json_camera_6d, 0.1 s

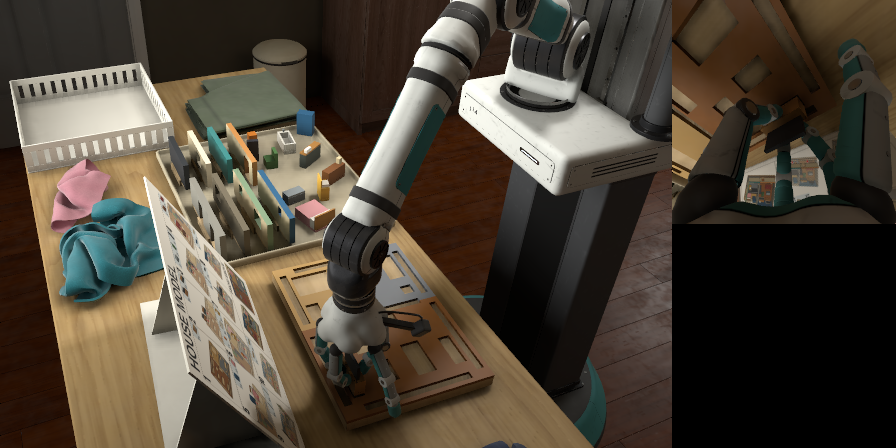R 24 224 1058, -1 79 61, -93 22 -30, 16, tips 0 -17 146, 90 -29 145, 9 13 146, -9 13 146, -89 -29 145. Base. Camera 867, 3 -80 -60
{"arm": {"position": [0.024, 0.224, 1.058], "rotation": [0.373, 0.568, -0.734, -0.928, 0.222, -0.299], "gripper": 0.016, "thumb": [0.000, -0.017, 0.146], "index": [0.090, -0.029, 0.145], "middle": [0.009, 0.013, 0.146], "ring": [-0.009, 0.013, 0.146], "little": [-0.089, -0.029, 0.145]}, "base": [0.000, 0.000, 0.000]}

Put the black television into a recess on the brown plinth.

{"arm": {"position": [0.024, 0.226, 1.058], "rotation": [0.373, 0.561, -0.739, -0.928, 0.221, -0.300], "gripper": 0.001, "thumb": [0.000, -0.006, 0.140], "index": [0.090, -0.030, 0.145], "middle": [0.009, 0.006, 0.144], "ring": [-0.010, 0.006, 0.144], "little": [-0.089, -0.029, 0.145]}, "base": [0.000, 0.000, 0.000]}
